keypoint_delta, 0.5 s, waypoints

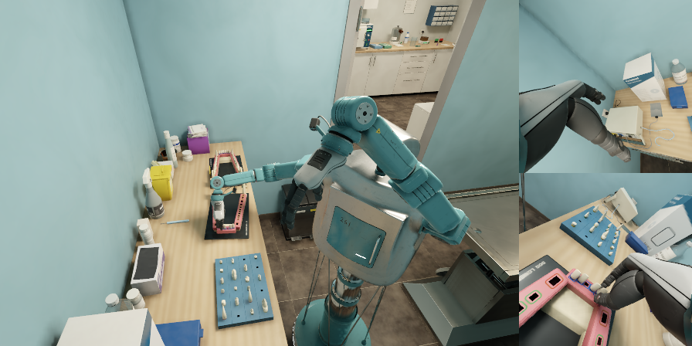R -197 1032 978, 0 100 0, 2 0 -100, 3, tips 15 33 125, 16 59 126, 7 44 68. L 94 415 446, -5 100 -5, 68 8 73, 96, tips 15 12 123, 21 -106 124, 4 -106 125. Base. Camera 1108, 0 58 81, 100 1 0

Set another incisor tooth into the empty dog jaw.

R504447466501500509502500492t500495500i499507499m500500505 B500500500
